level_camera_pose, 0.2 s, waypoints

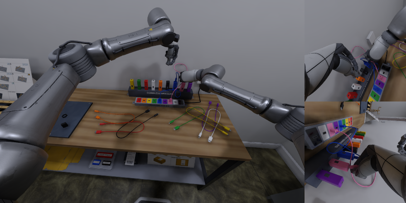R 214 401 664, 6 55 83, -100 3 6, 0, tips 18 44 133, 19 53 134, 7 49 66, -11 46 61. L 104 269 609, 0 100 0, -62 0 -79, 0, tips 19 -45 121, 20 -58 124, 7 -47 74, -11 -45 65. Base. Head 4 42. Camera 557, 0 67 74, 100 0 0
R553600416506555583400503506000t500500500i500500500m500500500r500500500 L526567402500600500438500421000t500500500i500500500m500500500r500500500 B500500500 E500500

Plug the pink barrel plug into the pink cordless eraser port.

R554601416506556583400503506000t503528487i505475485m500500501r500500499 L526567403t500499500i500503498m500500501
